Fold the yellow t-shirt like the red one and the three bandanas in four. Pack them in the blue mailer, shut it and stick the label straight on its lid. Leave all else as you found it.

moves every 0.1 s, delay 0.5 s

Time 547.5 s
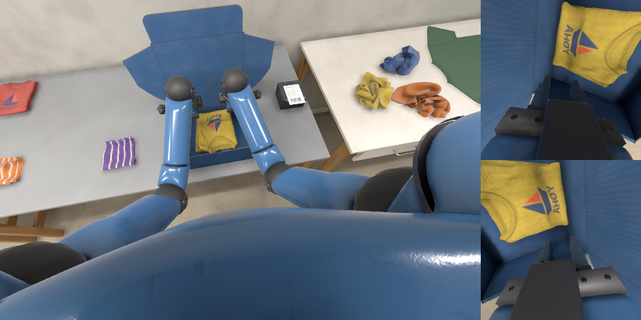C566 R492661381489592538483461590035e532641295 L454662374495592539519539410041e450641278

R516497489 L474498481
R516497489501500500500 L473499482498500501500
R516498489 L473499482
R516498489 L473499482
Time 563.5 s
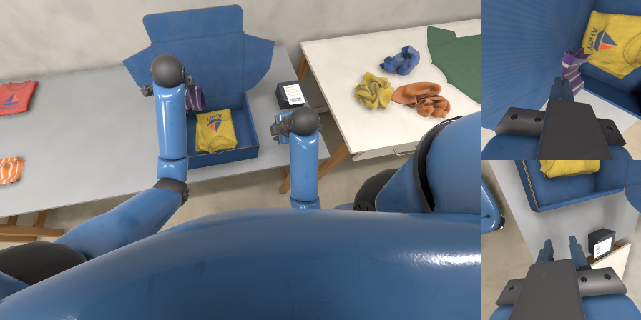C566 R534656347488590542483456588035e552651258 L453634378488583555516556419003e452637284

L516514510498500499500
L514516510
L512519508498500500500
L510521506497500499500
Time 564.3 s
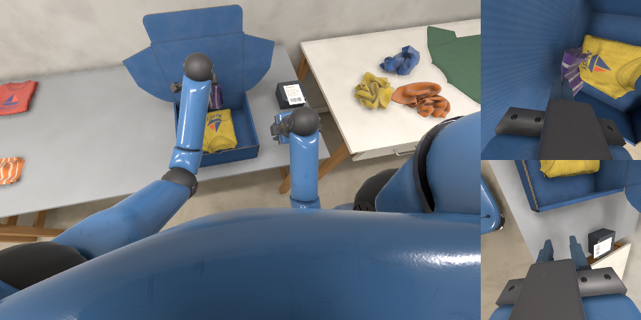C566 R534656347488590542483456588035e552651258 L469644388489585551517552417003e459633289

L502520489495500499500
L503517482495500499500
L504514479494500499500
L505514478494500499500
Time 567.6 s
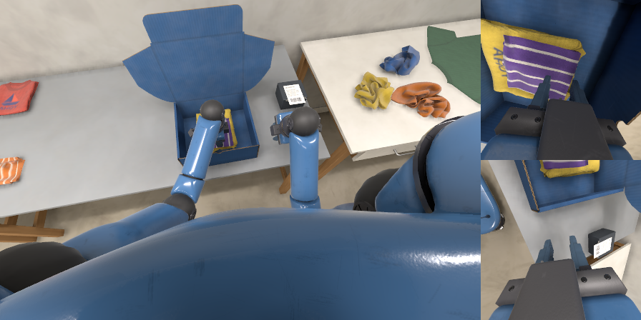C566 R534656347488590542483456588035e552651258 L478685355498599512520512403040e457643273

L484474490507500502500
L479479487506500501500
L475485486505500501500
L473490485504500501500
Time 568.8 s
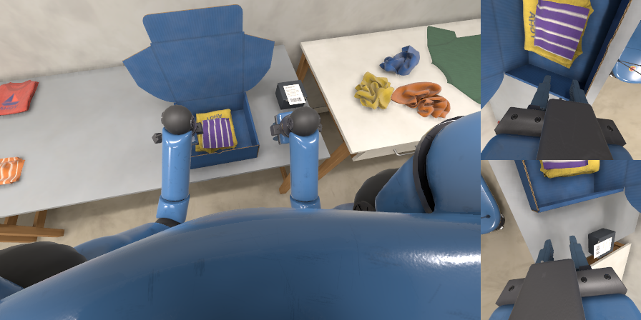C566 R534656347488590542483456588035e552651258 L456658342493593535519536409040e450648258

L474500488501500500500
L477499490501499500500
L483500493501499501500
L490500496
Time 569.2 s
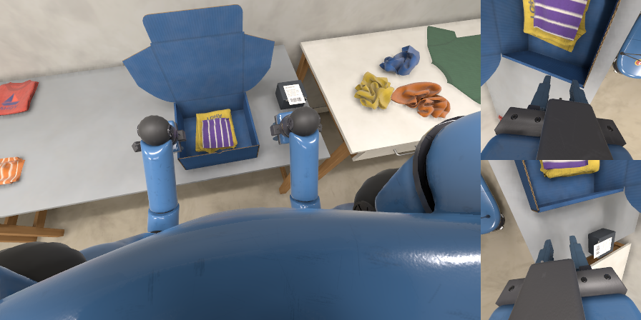C566 R534656347488590542483456588035e552651258 L443657336492592538518538410040e447650250

L496500498
hold
L500500500
hold
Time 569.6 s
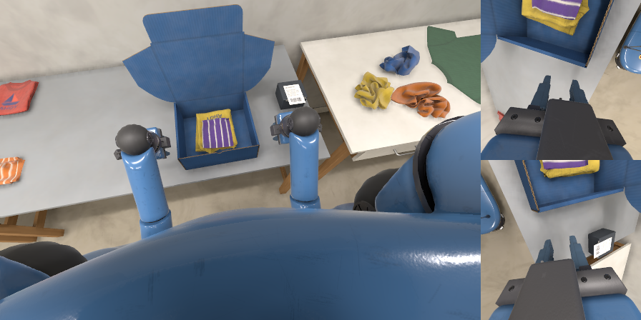C566 R535656347488590542483456588035e552651258 L432657331492592539519540410040e445651245

hold
B500502500
B500505500
B500509500
B500513500
B500517500
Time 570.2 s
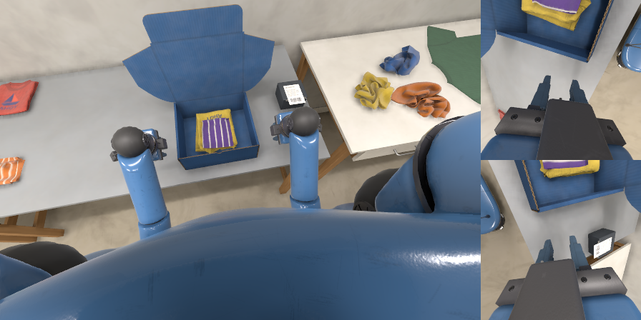C566 R534656347488590542483456588035e552651258 L430657330491591540518541410040e445651244

B500520500
B500523500
B500526500
B500530500
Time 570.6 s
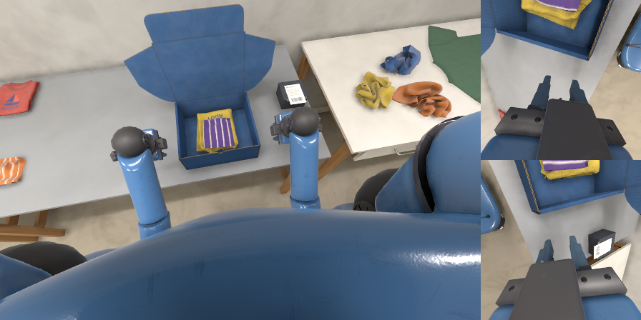C566 R534656347487590542483456588035e551651258 L430657330491591540518541410040e444651243

B500533500
B500536500
B500539500
B500542501
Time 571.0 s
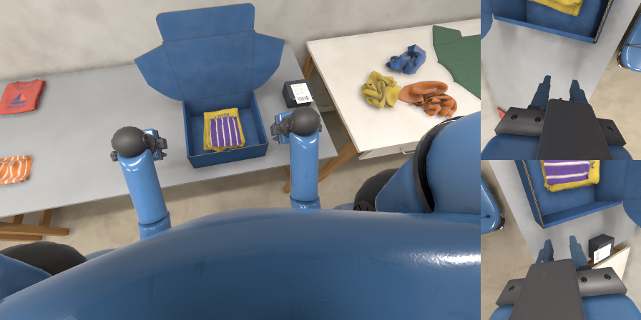C566 R534656347487590542483456588035e552651258 L430657331491591540518541410040e445651244

B500544501
B500547500
B500549500
B500551500
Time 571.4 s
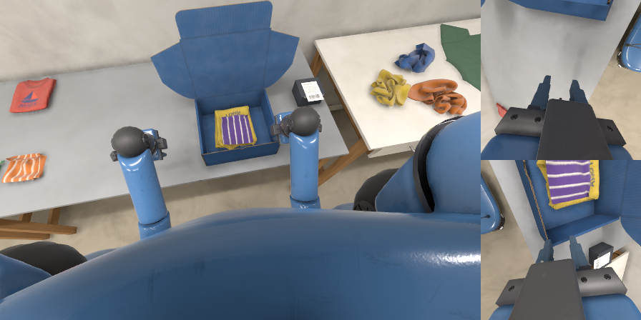C566 R534656347487590542483456588035e552651258 L430657330491591540518541410040e445651244

B500554500
B500556500
B500558500
B500559500
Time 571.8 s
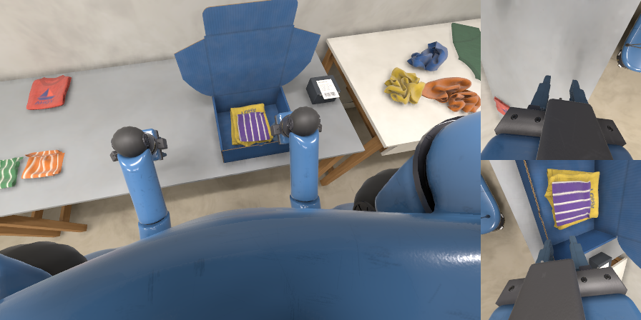C566 R534656347487590542483456588035e551651258 L430657330491591540518541410040e445651243

B500561500
B500562501
B500563500
B500563500
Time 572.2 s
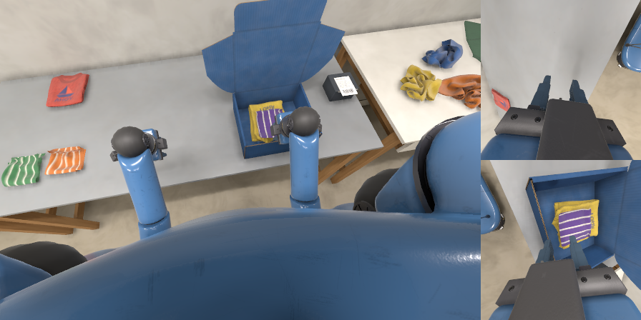C566 R534656347487590542483456588035e552651258 L430657330491591540518541410040e445651244

B500564500
B500565501
B500565500
B500564500
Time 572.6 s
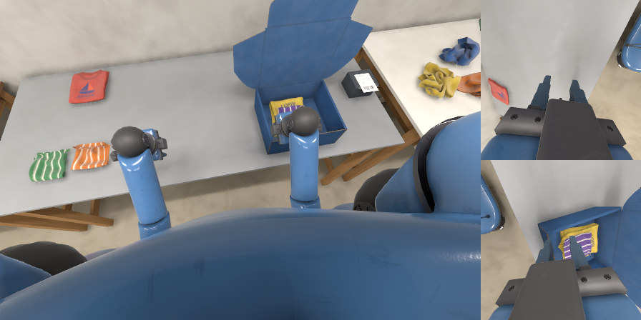C566 R534656347488590542483456588035e548651258 L430657330491591540518541410040e442651243

B500564500
B500564500
B500563500
B500563500
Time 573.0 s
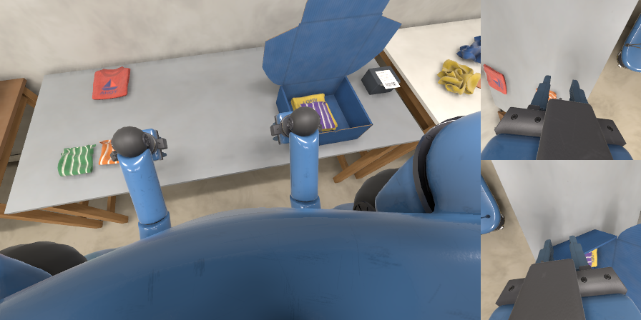C566 R534656347488590542483456588035e552651258 L430657331491591540518541410040e445651244

B500562500
B500560500
B500559501
B500558501
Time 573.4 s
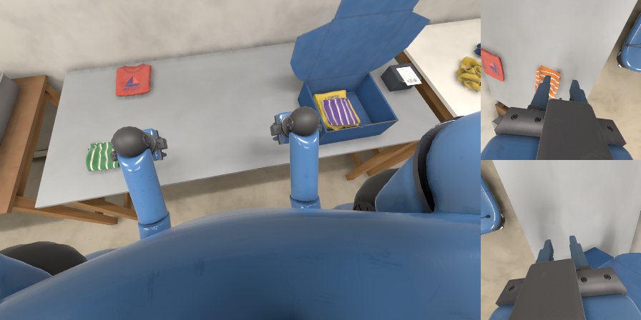C566 R534656347488590542483456588035e552651258 L430657331491591540518541410040e445651244

B500555500
B500553500
B500551500
B500549500
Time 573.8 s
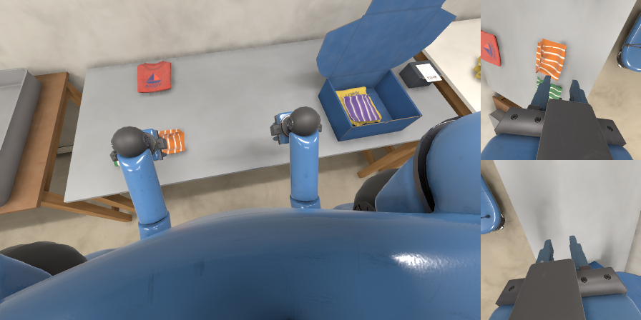C566 R535656347488590542483456588035e549651258 L430657331491591540519541410040e442651243

B500547500
B500544500
B500541500
B500538500
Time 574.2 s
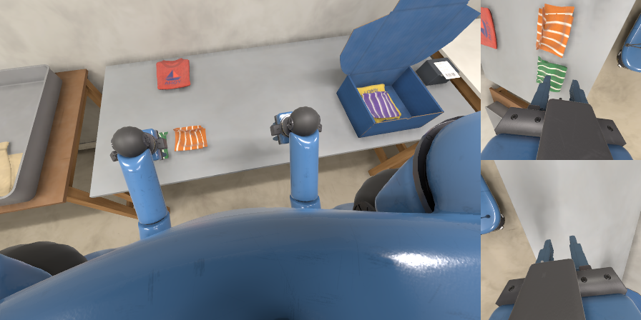C566 R535656347488590542483456588035e549651258 L430657331491591540519541410040e443651243

B500535500
B500532500
B500529501
B500526501
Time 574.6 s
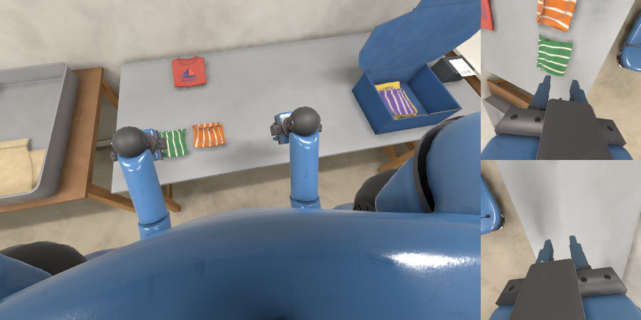C566 R535656347488590542483456588035e552651258 L430657331491591540519541410040e445651244

B500523500
B500519499
B500515500
B500512500
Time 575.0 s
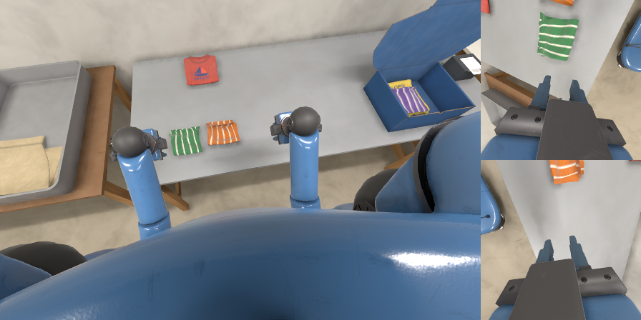C566 R535656347488590542483456588035e552651258 L430657331491591540519541410040e445651244

B500509500
hold
hold
hold
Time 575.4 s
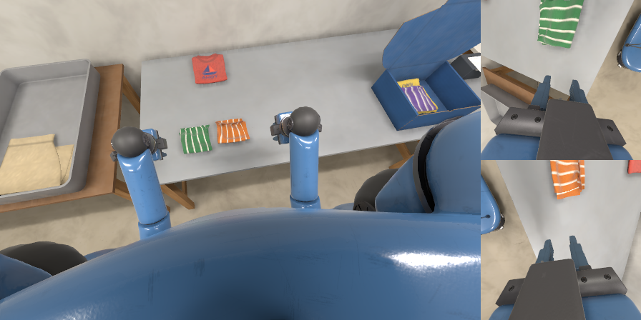C566 R535656347488590542483456588035e551651258 L430657331491591540519541410040e445651243

hold
hold
hold
R497501501500500500505 L501501501
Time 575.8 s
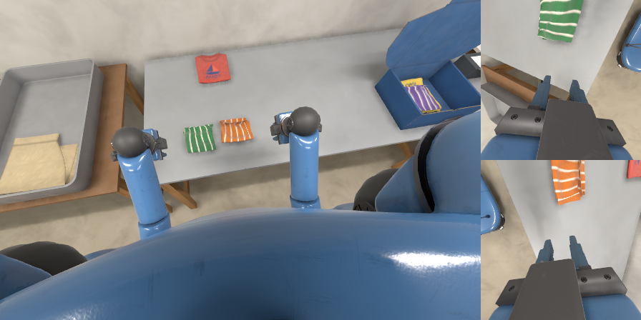C566 R535656347488590542483456588035e552651259 L430657331491591540519541410040e446651244

R494503502499500500500 L504503503499500500500
R490506504498501499500 L509506506498500500500
R486509507497501499500 L512508508498501500500
R483512509497501499500 L515511510497501499500
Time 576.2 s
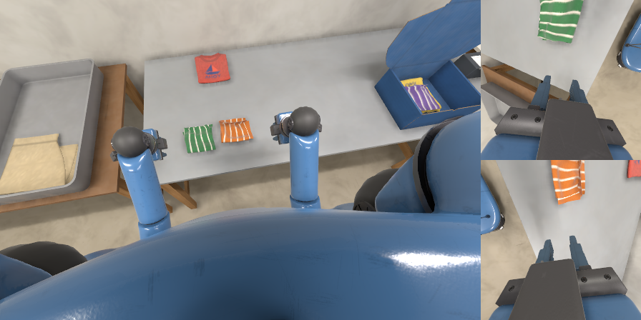C566 R534656347487590542483456588035e551651258 L430657330491591540518541410040e445651244

R480513509496501499500 L517512512497501499500
R479513509496501499500 L517513512497501499500
R479513509496501499500 L517513511496501499500
R479514509496502499500 L517512511496500499500
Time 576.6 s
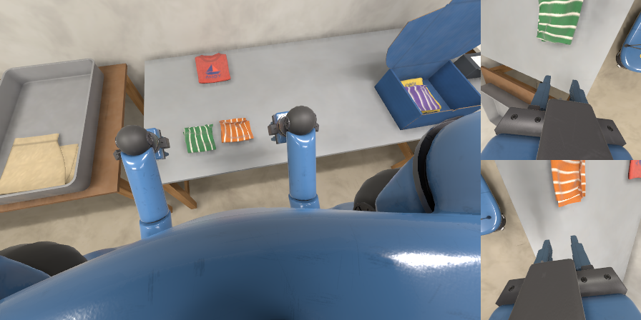C566 R533657347488590541483457589039e552651260 L432658332491592539518540410040e445651245

R479514509495502499500 L517513511496501499500
R480514508495501499500 L517513511496501499500
R480514508495502499500 L516514510496501499500
R480515507494502499500 L515515509495501499500
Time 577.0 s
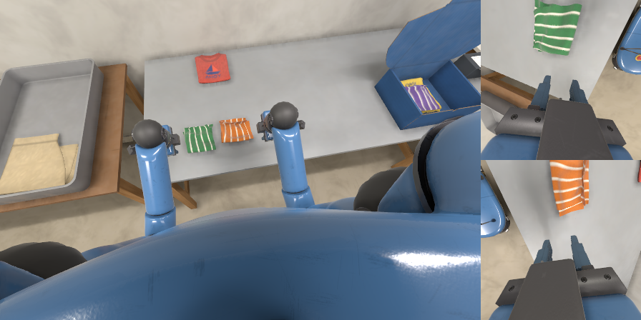C566 R524663352491593536484463592040e550651266 L439664337493594534517535408040e446650248

R480515507494502499500 L514516508494501499500
R481516506494502499500 L513516508495501499500
R481517506495501499500 L512517507496501499500
R481518505496501499500 L511517506497501499500
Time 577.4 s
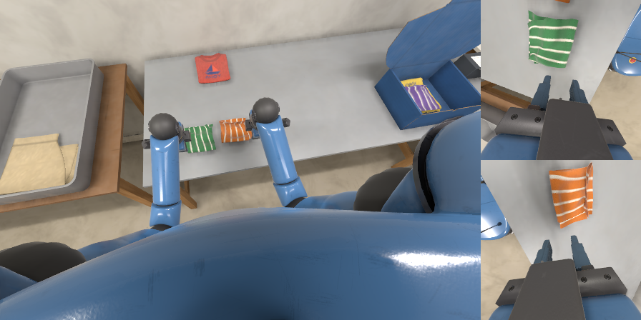C566 R514670355493595529485470594040e546650273 L447670342494596528517528406040e447649254

R482518505496501500500 L510518505496501499500
R485520503496500500500 L508520504496501499500
R490523502497501499500 L506522503497501499500
R495522501498501500500 L503523501
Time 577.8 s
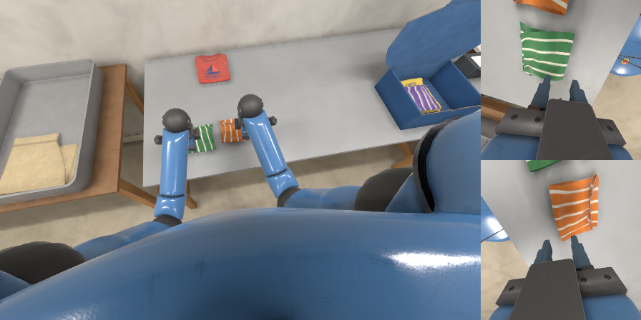C566 R506677359496598520488479597040e541648280 L453677345496598520516520403040e448648259

R498519500 L501520500499500500500
R500514499 L501514499
R500509499 L500508499
L500504499
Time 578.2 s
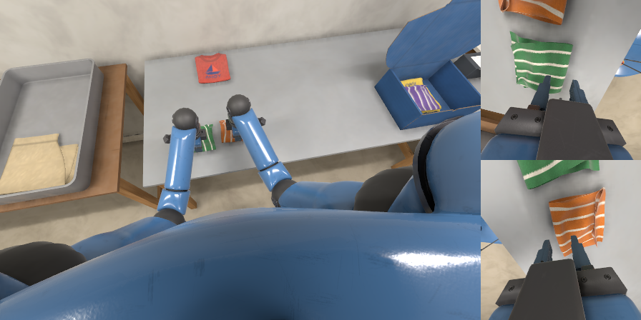C566 R498686361497599514489486598040e537646285 L458686348497599514515514402040e450647263

L500501500
hold
hold
hold
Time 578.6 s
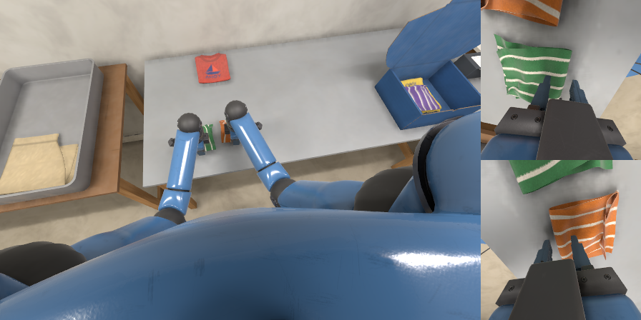C566 R497694361498599512490488599040e537646285 L458694348497599512514512402040e450647263

R500501500 L500501500
R500502500 L500502500
R500503500 L500503500
R500503500 L500503500
R500502500 L500503500
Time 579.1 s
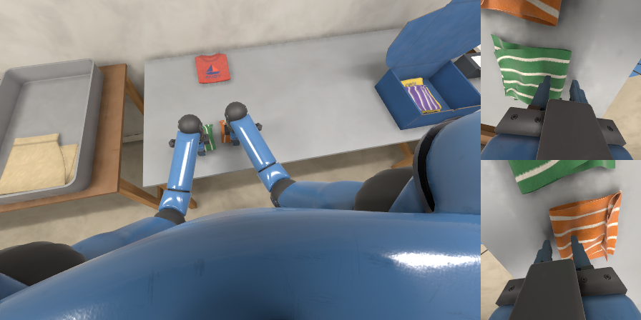C566 R496695361498599512490488599040e537646285 L458695348497599512514512402040e450647263

R500502500 L500502500
R500502500 L500502500
L500502500
R500500500
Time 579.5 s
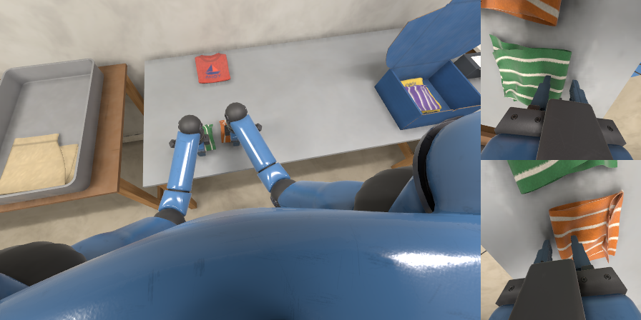C566 R496696361498599512490488599040e537646285 L458696348497599512514512402040e450647263

hold
hold
R500500500500500500497 L500500500500500500497
R500500500500500500496
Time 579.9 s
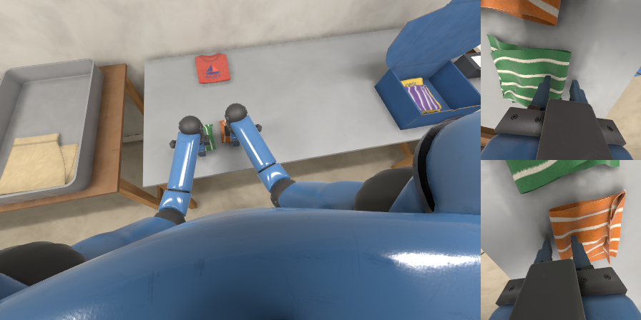C566 R496697361498599512490488599040e537646285 L458698349497599512514512402040e450647263

hold
L500500500500500500497
hold
R500499500500500500497 L500500500500500500497
hold
R500500500500500500497 L500499500500500500497
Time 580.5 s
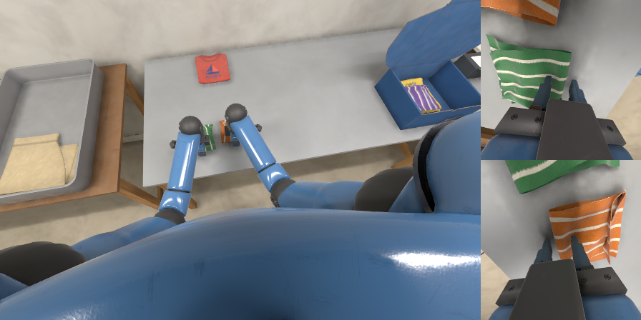C566 R496697361498599512490488599040e537646285 L458698349497599512514512402037e450647263

hold
R500500500500500500497 L500500500500500500497
hold
R500499499500500500497 L500500500500500500497
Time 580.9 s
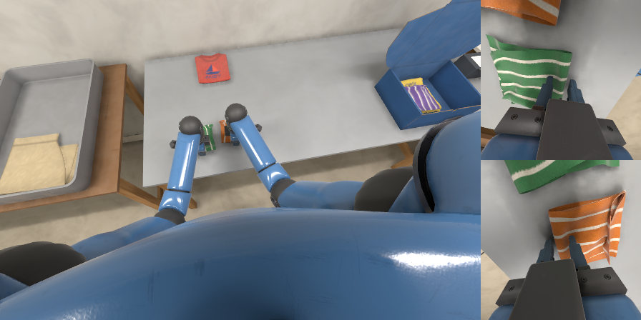C566 R496697361498599512490488599033e537646285 L458698349498599512514512402031e450647263

hold
R500500500500500500497 L500500499500500500497
hold
R500500500500500500497 L500501500500500500497
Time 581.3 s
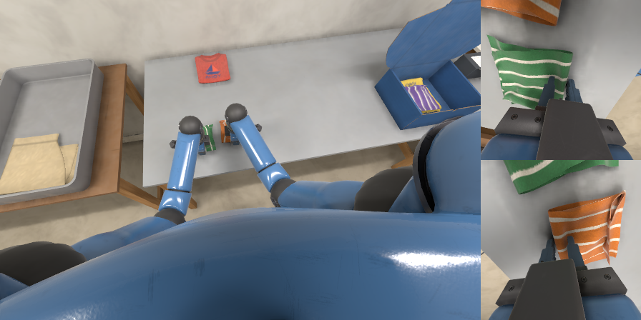C566 R496697361498599512490488599027e537646285 L458698349498599512514512402025e450647263

R500501500 L500502501
R500503500500500500497 L500502500500500500497
R500503500
R500503500500500500497 L500502500500500500497
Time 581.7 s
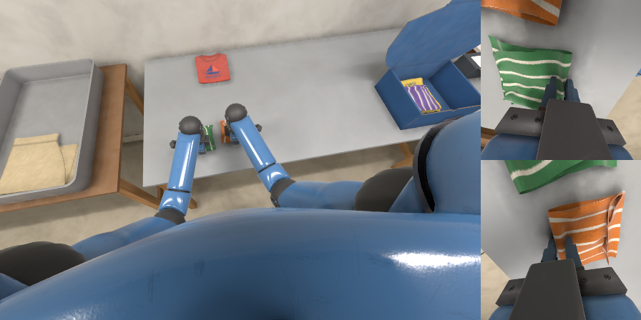C566 R496697361498599512490488599021e537646285 L458698349498599512514512402019e450647263

hold
R500503501500500500497 L500502500500500500497
L499503500
hold
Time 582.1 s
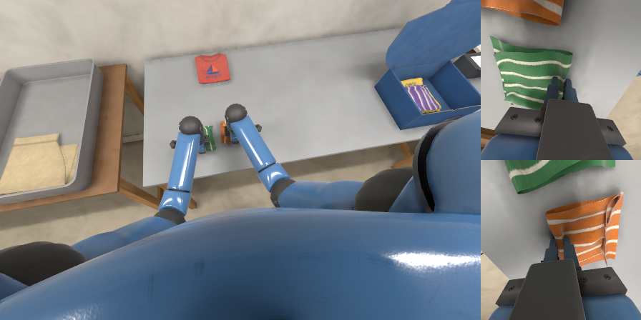C566 R496698362498599512490488599015e537646285 L458698349498599512514512402014e450647263

R500502501500500500496
R500502501500500500508 L500503500
R500503501500500500508
hold
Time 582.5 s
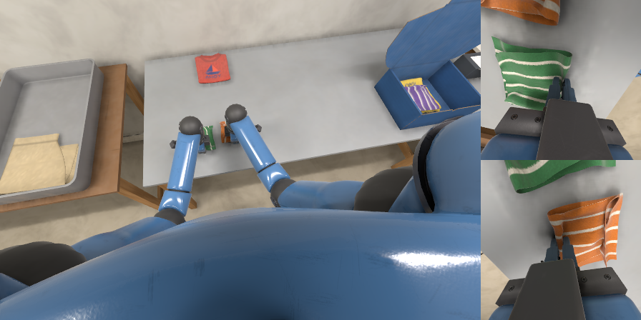C566 R496698362498599512490488599011e537646286 L458698349498599513514513402009e450647263

hold
R500503501500500500508
hold
hold
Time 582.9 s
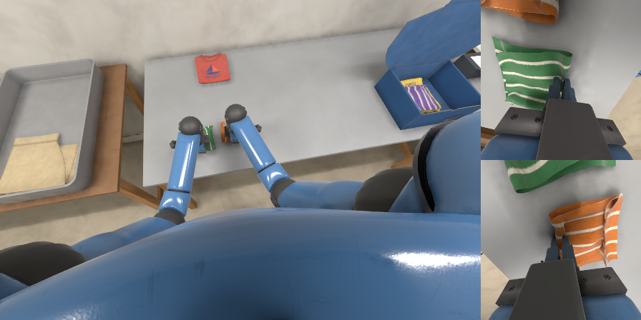C566 R496698362498599512490488599010e537646285 L458698349498599513514513402009e449647263

hold
hold
R500502501
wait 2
R500500501500500501504 L499501500499500500497
R500498501 L499499500
R501492502501499500500 L499494501500500500500
R501486502502499500500 L499488502501500501500
R500481503503500501500 L498482503502500501497
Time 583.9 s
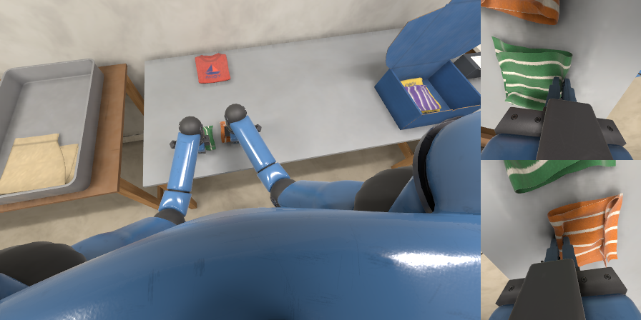C566 R496698362498599512490488599011e537646286 L458698349498599513514513402009e449647263

R499477505504500501500 L498477504504500501500
R499474506505499501504 L496474505505500501500
R498472506505499501500 L494473505504499501500
R498472506504500501504 L493472506504499500504
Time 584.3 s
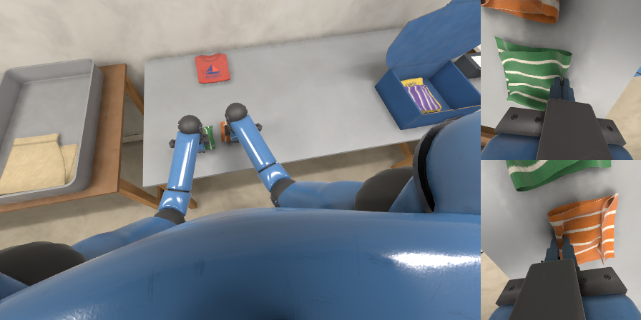C566 R497696362497599513489487599011e537646285 L458696349498599513514513402004e450647262

R498472507504500501500 L493472507504500500500
R499472507504499500500 L493472506504500501500
R499472506504499500500 L493471506504499501500
R498472506505499501500 L492472506505499501500
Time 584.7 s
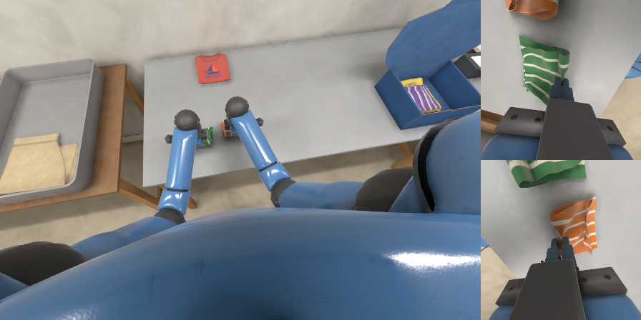C566 R496685364495598519489480597010e537646285 L457686351496598518514519403003e450647263

R497472506505499501500 L491473506506499501500
R497473506506499501500 L490472505506499501500
R496473506506499500500 L490472505506499501500
R495473505506499500500 L489473505506500501500
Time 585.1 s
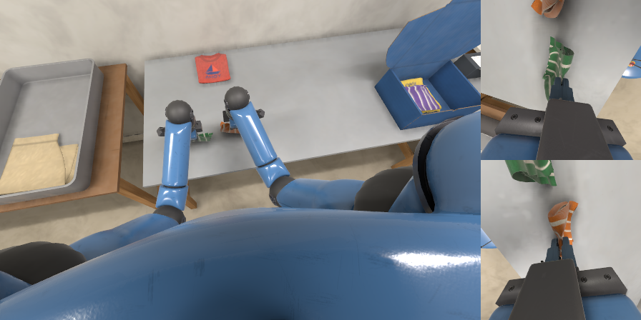C566 R496673367494597525488474596009e536645287 L454673353495597524515525404003e449646265

R495472505506499501500 L488473505506500501500
R495473505506499501500 L488473505506499501500
R494473506507499501500 L488473506507499502500
R494473506507499501500 L487474506507499502500
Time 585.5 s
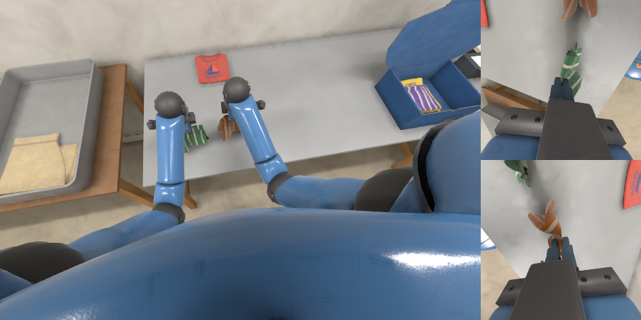C566 R494661370493594533487466593009e534644289 L449661356494594532516533407003e449646268

R493474506506499501500 L486475505506499501500
R493476506506499500500 L486476506506499501500
R493479505505499500500 L487478506505500501500
R494483504505499501500 L489483504504500501500
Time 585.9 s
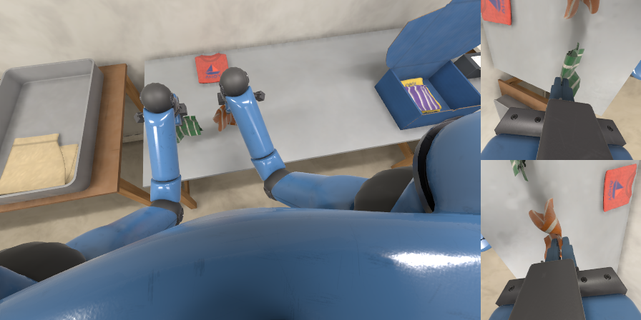C566 R492649372491590542486457589009e532642292 L444649358492591541516542411003e447644270

R495487504504499501500 L491487504504500500500
R497491503503499500500 L494491503504499500500
R498495501 L496495501
R499498500501500500500 L498498500
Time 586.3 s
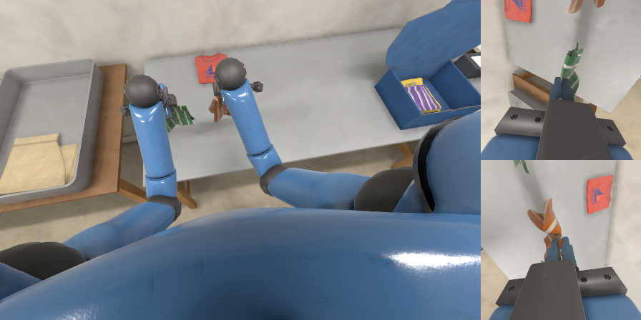C566 R489638375490586550485449585009e528640295 L438638361490586549516550415003e446643274

R499499500
hold
hold
hold
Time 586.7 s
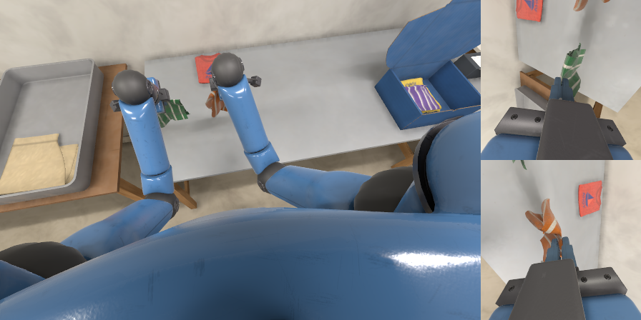C566 R487633376488583554484445582009e526639296 L435633363489584553516555418003e444642276

hold
L501500500
hold
hold
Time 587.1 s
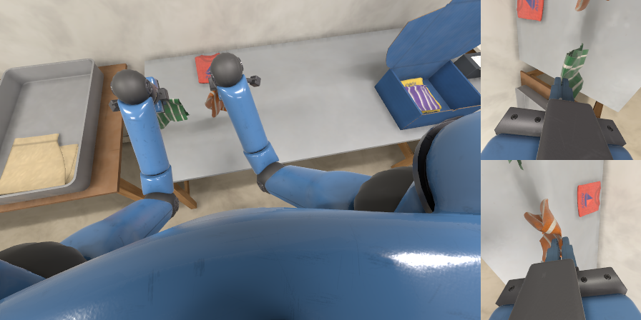C566 R487632376489583555484444581009e526639296 L434633363489584554516555418003e444642276

hold
hold
hold
hold
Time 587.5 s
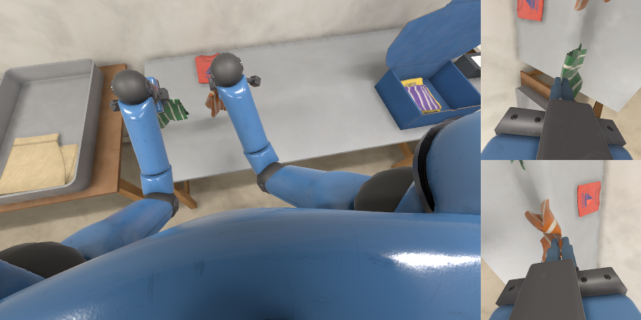C566 R487632376489583555484444581009e526639296 L434633363489584554516555418003e444642276

hold
hold
hold
B500498500
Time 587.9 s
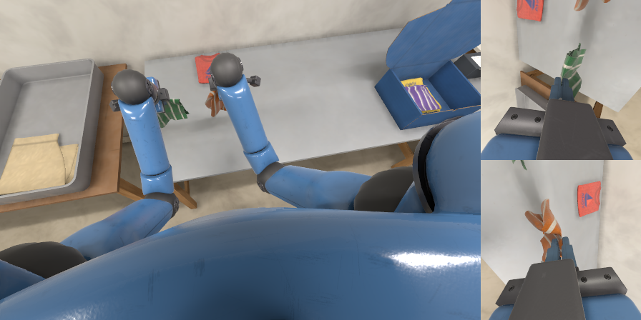C566 R487632376489583555484444581009e526639296 L435633363489584554516555418003e444642276

B500494500
B500490500
B500486500
B500482500
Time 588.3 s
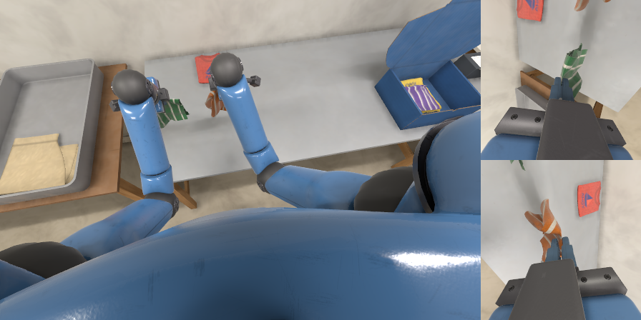C566 R487632376489583555484444581009e526639296 L435633363489584554516555418003e444642276

B500478500
B500475500
B500471500
B500467500
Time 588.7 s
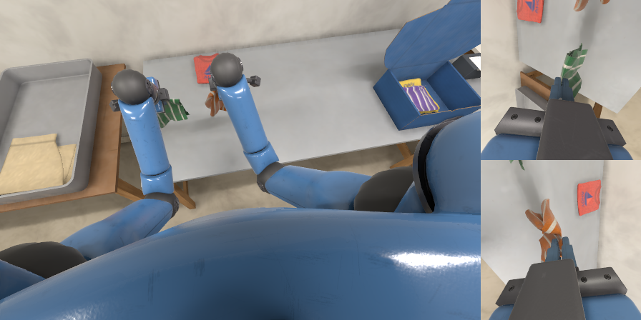C566 R487632376489583555484444581009e527639296 L435633363489584554516555418003e445642276

B500463500
B500460500
B500457500
B499454500
